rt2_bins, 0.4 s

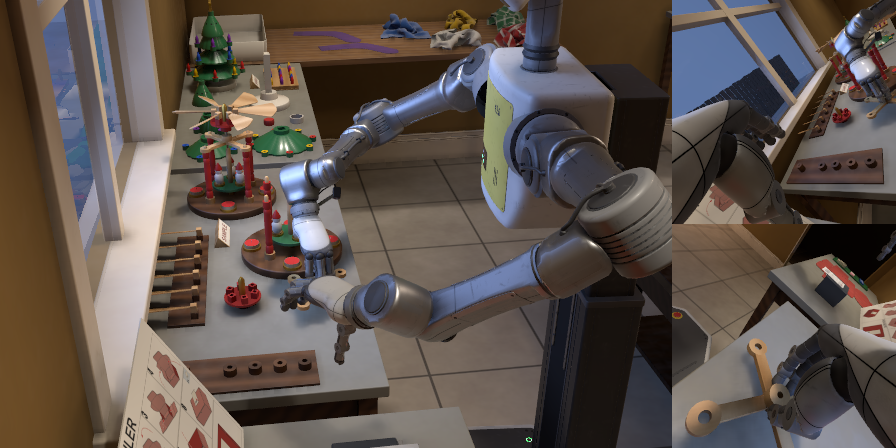R 469 -96 66, 0 0 -100, -25 97 0, 19, tips 16 33 134, 26 69 135, 6 68 135, -11 44 65. L 472 352 252, 27 -32 -91, -58 70 -42, 104, tips 9 10 133, 25 -112 135, 6 -113 135, -11 -113 131. Base. Camera 468 1440 1015, -2 -89 -47, -100 3 -2

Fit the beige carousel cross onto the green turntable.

0 137 99 195 128 128 119 245 127 128 128 128 128 128 128 128 128 128 129 126 128 128 128 128 128 128 0 128 128 128 128 128 128 128 128 128 128 128 128 128 128 128
